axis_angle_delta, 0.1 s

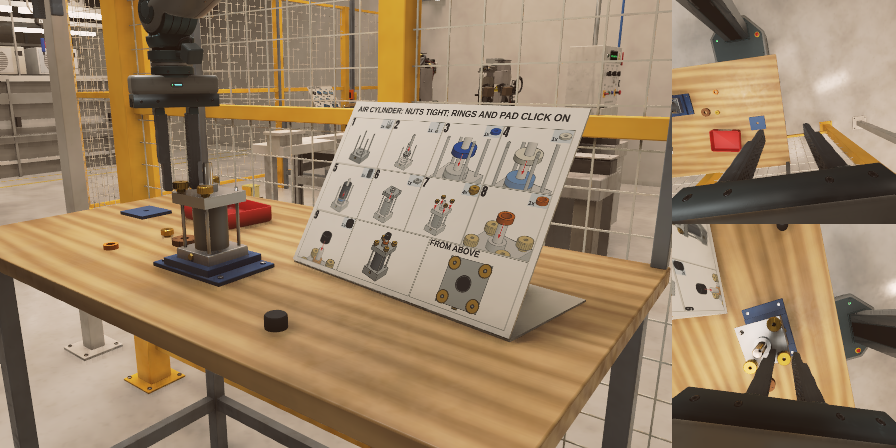R 455 -196 985, 0 0 -100, -91 42 0, 30. L 560 383 1296, -1 -1 -100, -1 100 -1, 70. Base. Camera -100 -953 1140, 76 60 -24, 62 -79 -1

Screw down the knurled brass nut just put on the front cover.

right position: 0.0 -0.1 0.1; rotation: -0.02 0.04 -1.00 1.5; gripper: 0.0
left position: 0.0 0.0 0.0
base: 0.0 0.0 0.0
